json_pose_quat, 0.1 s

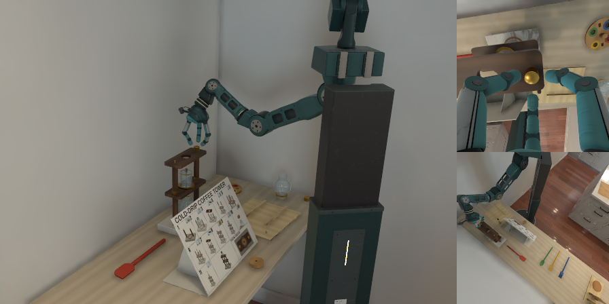R 437 458 356, 1 1 -100, 26 -97 -1, 41, tips 0 -29 152, 25 15 152, -25 14 152. Base. Camera -1635 703 1094, 92 -17 -35, -17 -98 3
{"arm": {"position": [0.437, 0.458, 0.356], "rotation": [0.005, -0.991, -0.132, -0.006], "gripper": 0.041, "thumb": [0.000, -0.029, 0.152], "index": [0.025, 0.015, 0.152], "middle": [-0.025, 0.014, 0.152]}, "base": [0.000, 0.000, 0.000]}

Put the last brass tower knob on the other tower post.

{"arm": {"position": [0.439, 0.423, 0.373], "rotation": [0.036, -0.991, -0.123, -0.036], "gripper": 0.042, "index": [0.026, 0.015, 0.152]}}
